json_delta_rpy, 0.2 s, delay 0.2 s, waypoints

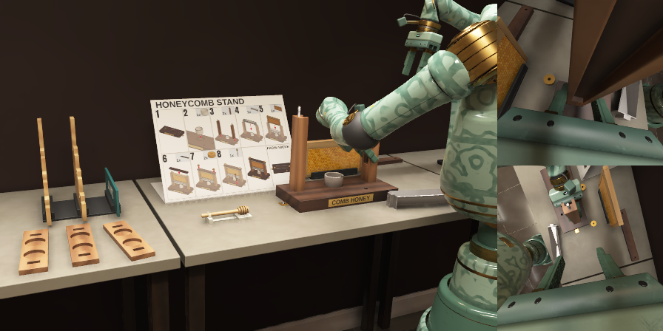R 345 -247 372, 15 21 -97, 80 -60 0, 61. L 415 -135 113, -36 -61 -71, -86 50 0, 41. Base. Camera -179 1292 509, 57 -77 -28, -80 -60 2

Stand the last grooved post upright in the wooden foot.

{"right": {"position": {"x": 0.7, "y": 0.0, "z": 0.2}, "rotation": {"roll": 0.8, "pitch": -0.3, "yaw": 0.1}}, "left": {"position": {"x": -0.7, "y": 0.4, "z": -7.0}, "rotation": {"roll": 0.1, "pitch": -0.1, "yaw": 0.0}, "grip": 0.24}, "base": {"forward": 0.0, "left": -0.3, "turn_left": 0.0}}
